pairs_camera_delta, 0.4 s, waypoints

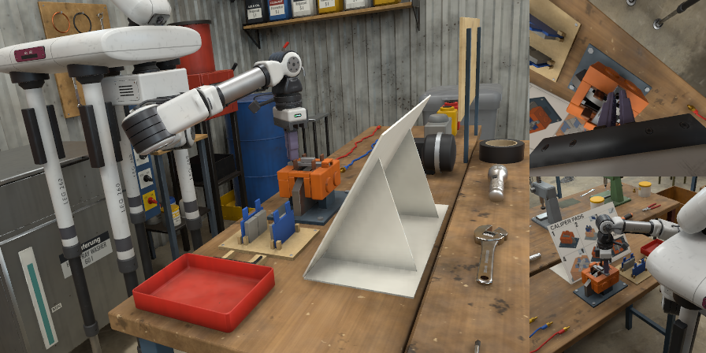R 71 -56 1107, 10 95 28, -32 -23 92, 8. Base. Camera 400, -11 -96 -28

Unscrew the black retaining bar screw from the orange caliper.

position x=+0 y=+1 z=-1 rotation rx=-0.3 ry=+0.4 rz=+0.1 grip=+12 | base forward=+0 left=+0 turn_left=+0.0
